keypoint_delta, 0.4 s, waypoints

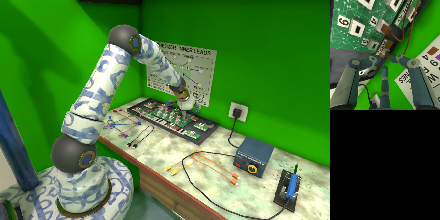R 156 480 879, 38 80 47, 49 -60 63, 25, tips 0 -20 147, 18 10 146, -17 10 147. Base. Camera 1427, 1 47 88, 100 -3 0

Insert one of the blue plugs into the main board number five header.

R495434495478501510491512492t500500500i500500500m500500499 B500500500
